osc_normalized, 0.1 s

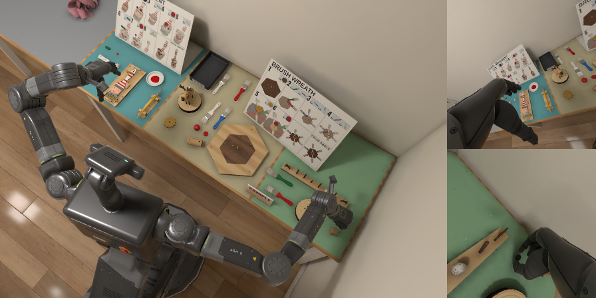R 364 -751 15, 0 0 -100, 4 -100 0, 12, tips 15 28 124, 15 66 125, 6 43 74, -10 40 66, -21 39 59. L 417 200 372, 0 0 -100, -100 0 0, 96, tips 15 12 123, 21 -106 124, 4 -106 125, -13 -107 122, -28 -104 102. Base. Camera -53 -425 1419, 35 14 -93, 37 -93 0

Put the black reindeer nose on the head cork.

[0.000, 0.000, 0.000, 0.000, 0.000, 0.000, 0.89, 0.000, 0.000, 0.000, 0.000, -0.008, 0.001, 0.000, 0.000, 0.000, 0.000, 0.000, 0.000, 0.000, 0.000, 0.000, 0.000, 0.000, 0.000, 0.000, 0.000, 0.000, -1.00, 0.000, 0.000, 0.000, 0.000, 0.000, 0.000, 0.000, 0.000, 0.000, 0.000, 0.000, 0.000, 0.000, 0.000, 0.000, 0.000, 0.000, 0.000]
